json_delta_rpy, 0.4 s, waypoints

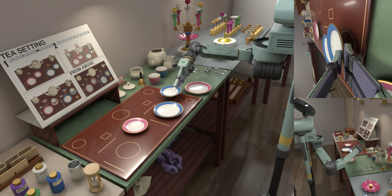R 638 38 55, 6 87 -50, -3 -50 -87, 3. Base. Camera 120 1090 643, 49 -72 -49, -85 -51 -9

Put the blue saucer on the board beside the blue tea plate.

{"arm": {"position": {"x": 0.7, "y": -0.2, "z": -17.9}, "rotation": {"roll": 0.2, "pitch": -0.1, "yaw": 0.0}, "grip": 0.00}, "base": {"forward": -0.1, "left": -0.2, "turn_left": 0.0}}
